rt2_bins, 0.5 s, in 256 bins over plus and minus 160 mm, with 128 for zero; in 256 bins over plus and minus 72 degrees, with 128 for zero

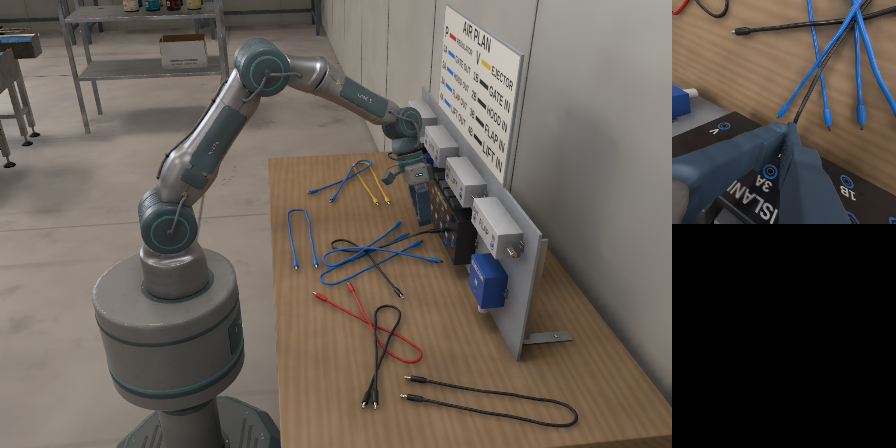R 641 107 901, 24 -32 -92, -9 93 -35, 0. Base. Camera 414 -1222 1663, 0 87 -50, 100 -1 -1

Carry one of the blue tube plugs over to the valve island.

0 135 129 129 128 128 128 255 128 128 128
